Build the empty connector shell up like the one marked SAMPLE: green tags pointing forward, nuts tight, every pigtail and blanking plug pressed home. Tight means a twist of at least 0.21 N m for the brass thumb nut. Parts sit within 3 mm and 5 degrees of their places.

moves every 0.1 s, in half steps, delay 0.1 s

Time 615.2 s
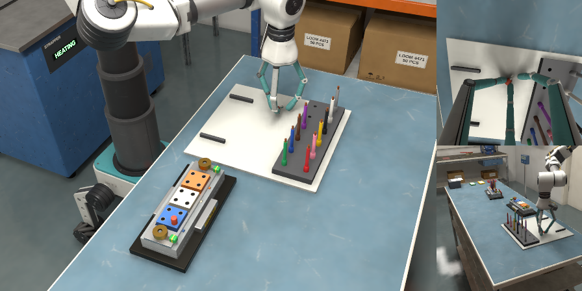C542 R527680485499600500566501425020t500487699i525515700m496506697e442597453

hold
hold
hold
hold
Rt500505498m502494498
Rt500502500m501498500
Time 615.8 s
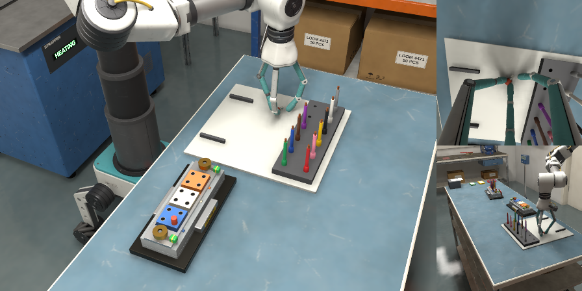C542 R527681485500600500566500425020t500487699i525515700m496506697e442597453

R500498502t500499500m499500500
Rt500499500i501501500m499500500
Rt500498500i502501500m498501500
Rt500498500i503502500
hold
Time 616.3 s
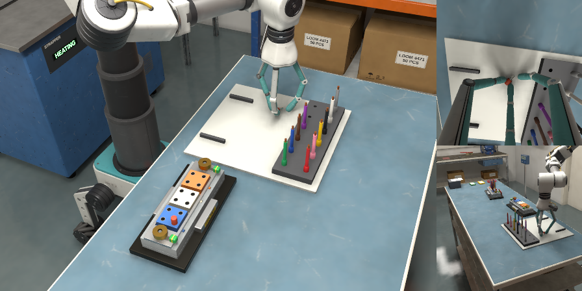C542 R527681485500600500566500425023t500485699i525515699m494507697e442597453

hold
Ri502501501
hold
Ri502501501
Ri503501500
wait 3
Ri498499500m492501502
Ri493496500
Ri490494500m494501502
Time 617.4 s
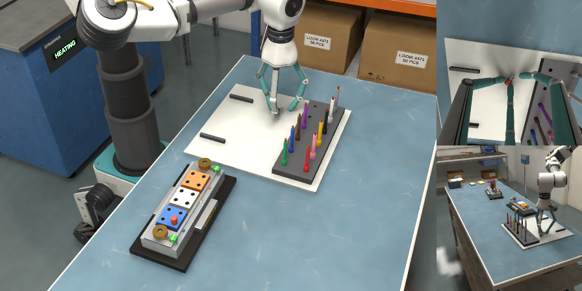C542 R527681485500600500566500425029t500483699i528516700m489508698e442597453

Ri489494500
Rt500502500i498499500m502498500
Rt500507498i494497497m509494497
R498496501t500513496i487493495m516491494
R500480502500498500500t500497501i497498501m496502501
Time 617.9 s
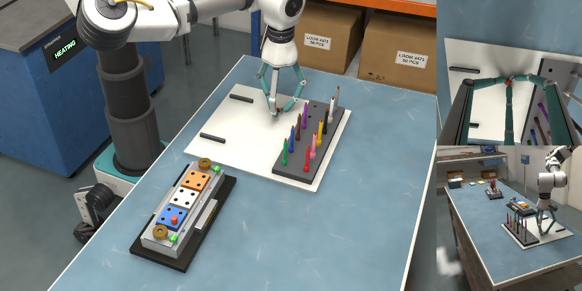C542 R527681485500600500566500425019t500486699i518511699m489506699e442597453

R500462502500494500500t500494502m493502502
R501446504500474498500t500494502m492502502
R501448506500454500500t500498500m497501500
R500466508498454500500t500501500m501500500
R502488509500466500500m501500500e511482490
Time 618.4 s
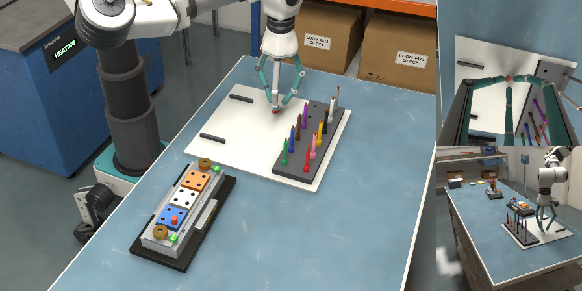C542 R527674486500600500575500434023t500482700i515509700m484509700e443594450

R501512506500482500500m501500500
R501524502
R500524502
R499516504
R499508504
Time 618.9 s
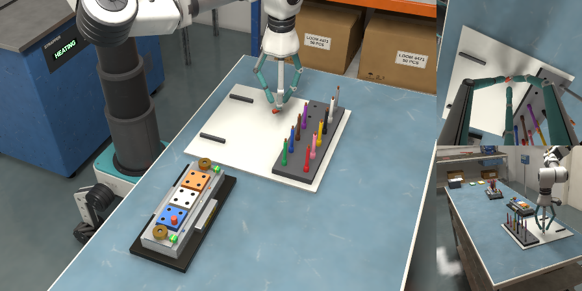C542 R528676486500600500584500446021t500483700i515509700m485509700e444593450

hold
hold
hold
Ri505503500
hold
Ri506503500
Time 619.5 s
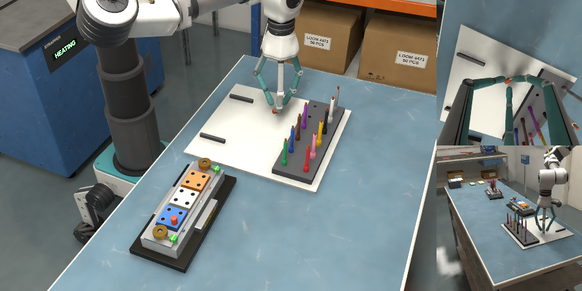C542 R528677486500600500584500446022t500483700i516509700m485509700e444594450

Ri506503500
R500498502i505503500
hold
hold
hold
